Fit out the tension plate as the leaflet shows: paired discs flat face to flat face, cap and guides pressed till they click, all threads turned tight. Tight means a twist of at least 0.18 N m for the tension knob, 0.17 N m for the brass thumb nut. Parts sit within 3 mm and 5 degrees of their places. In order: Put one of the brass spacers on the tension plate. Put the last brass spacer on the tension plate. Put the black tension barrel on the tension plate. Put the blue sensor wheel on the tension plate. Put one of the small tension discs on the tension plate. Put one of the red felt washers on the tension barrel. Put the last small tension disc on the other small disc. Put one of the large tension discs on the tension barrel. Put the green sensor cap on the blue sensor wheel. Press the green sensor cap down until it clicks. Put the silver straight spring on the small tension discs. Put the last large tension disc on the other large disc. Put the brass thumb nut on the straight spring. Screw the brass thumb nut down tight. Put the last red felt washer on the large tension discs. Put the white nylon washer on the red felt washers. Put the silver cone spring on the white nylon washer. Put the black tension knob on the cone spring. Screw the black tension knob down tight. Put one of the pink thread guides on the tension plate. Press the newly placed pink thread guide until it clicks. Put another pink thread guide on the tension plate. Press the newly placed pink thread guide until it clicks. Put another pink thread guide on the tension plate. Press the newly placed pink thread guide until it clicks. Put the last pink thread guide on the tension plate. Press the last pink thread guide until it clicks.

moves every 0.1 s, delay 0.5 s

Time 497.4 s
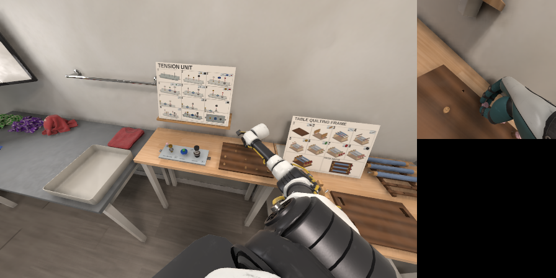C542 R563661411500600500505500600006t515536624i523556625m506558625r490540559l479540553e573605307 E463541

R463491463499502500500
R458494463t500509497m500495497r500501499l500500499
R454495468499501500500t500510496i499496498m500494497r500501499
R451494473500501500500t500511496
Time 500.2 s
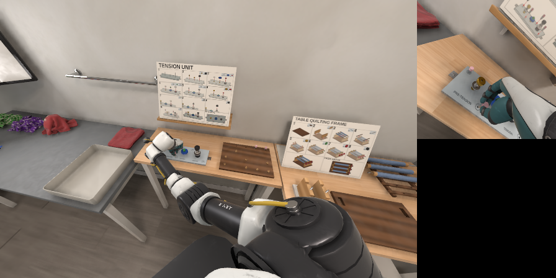C542 R450657388500600500514500599005t514537624i523556625m506558625r490543556l478542551e490613296 E463541

R500499499
R500500499
R500501499
R500502499
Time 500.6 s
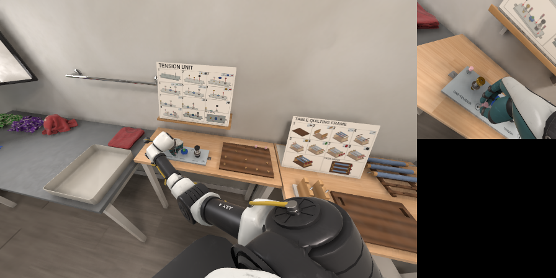C542 R450657388500600500514500599006t514537624i524556626m506558625r490543556l478542551e490613296 E463541

R500503499
R500503499
R500503499
hold
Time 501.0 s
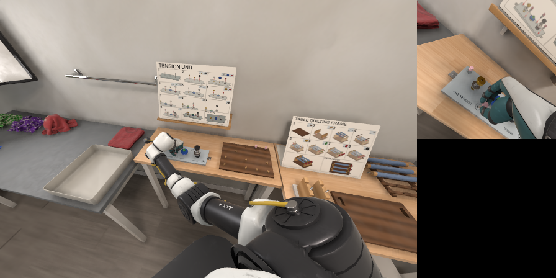C542 R450657389500600500514500599006t514537624i524556626m506558625r490543556l478542551e490613296 E463541

hold
hold
R500499499t500508497m500494497
R500500499t500507498m500495498
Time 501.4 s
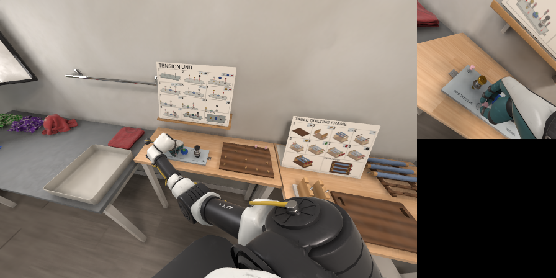C542 R450659389500600500514500599006t514537624i524556626m506558625r490543556l478542551e490613296 E463541

Rt500502500i500499500m500498500
Rt500499500i500501500m500501500
R500498498t500497500i500503500m500503500
Rt500495500i500506500m500505500
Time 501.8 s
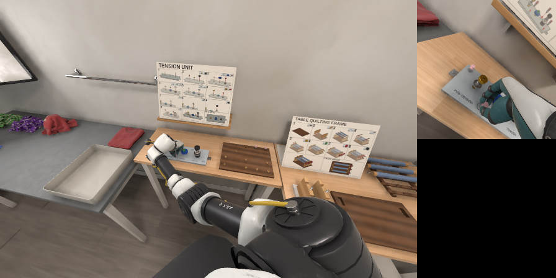C542 R450660389500600500514500599006t514537624i524556626m506558625r490543556l478542551e490613296 E463541

Rt500493500i500510500m500508500r500498504l501498504
Ri500507500m500504500r500499504l500499503
Rr500498507l501498506
Rl500500503
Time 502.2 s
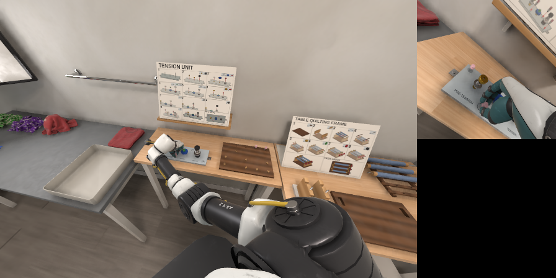C542 R450660389500600500514500599009t515535624i524557626m506560625r490543556l478542551e490613296 E463541

R500495499i500499500r500500503l500500503
R500492499r500500502l500500502
R500488499r500500502
R500486500
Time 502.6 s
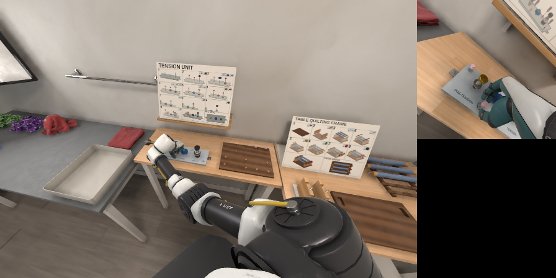C542 R450660389500600500514500599022t514529624i524566626m506566625r490541560l478540554e490613296 E463541

R501489506r500500501l501500501
R502495512r500500501
R502499512
R502501507
